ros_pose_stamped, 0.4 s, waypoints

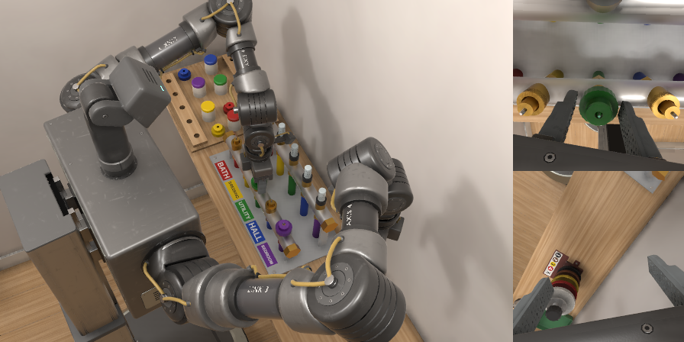R 405 -335 387, 0 0 -100, 76 65 0, 110. L 393 71 120, 0 0 -100, -29 -96 0, 49. Base. Camera -54 -722 1422, 28 51 -81, 87 -50 -1
right_pose: {position: {x: 0.4053, y: -0.3348, z: 0.3869}, orientation: {x: -0.420, y: -0.907, z: 0.001, w: 0.001}}
right_gripper: {position: 0.1100}
left_pose: {position: {x: 0.3934, y: 0.0712, z: 0.1198}, orientation: {x: 0.989, y: -0.149, z: 0.002, w: 0.001}}
left_gripper: {position: 0.0487}
base: {forward: 0.0000, left: 0.0000, turn_left: 0.000}

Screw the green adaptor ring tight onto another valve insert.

right_pose: {position: {x: 0.4053, y: -0.3350, z: 0.3871}, orientation: {x: -0.420, y: -0.907, z: 0.001, w: 0.001}}
left_pose: {position: {x: 0.3928, y: 0.0710, z: 0.1200}, orientation: {x: 0.955, y: 0.296, z: 0.003, w: 0.000}}
